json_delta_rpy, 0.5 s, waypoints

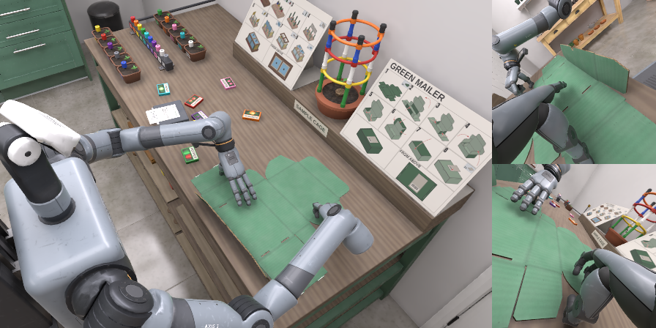R 691 -120 805, 8 21 -97, 35 91 22, 22, tips 17 20 107, 26 73 108, 6 44 75, -13 40 67. L 514 158 811, 0 3 -100, 0 100 3, 96, tips 16 14 121, 33 -143 96, 6 -152 101, -22 -145 97. Base. Camera 144 -531 1819, 35 56 -75, 86 -51 2

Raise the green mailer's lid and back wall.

{"right": {"position": {"x": -46.2, "y": -14.7, "z": -4.6}, "rotation": {"roll": 0.0, "pitch": -0.2, "yaw": -2.8}, "grip": 0.24, "thumb": {"thumb_x": 0.4, "thumb_y": -0.5, "thumb_z": 0.3}, "index": {"index_x": -0.1, "index_y": 0.0, "index_z": 0.0}, "middle": {"middle_x": 0.0, "middle_y": 0.1, "middle_z": 0.0}, "ring": {"ring_x": 0.0, "ring_y": 0.0, "ring_z": -0.7}}, "left": {"position": {"x": -0.2, "y": 0.1, "z": -5.6}, "rotation": {"roll": -1.1, "pitch": 0.3, "yaw": 0.1}, "thumb": {"thumb_x": 1.2, "thumb_y": -3.1, "thumb_z": 1.5}, "index": {"index_x": 0.1, "index_y": 0.1, "index_z": 0.1}, "middle": {"middle_x": 0.0, "middle_y": -0.2, "middle_z": -0.2}, "ring": {"ring_x": -0.1, "ring_y": 0.1, "ring_z": 0.1}}}
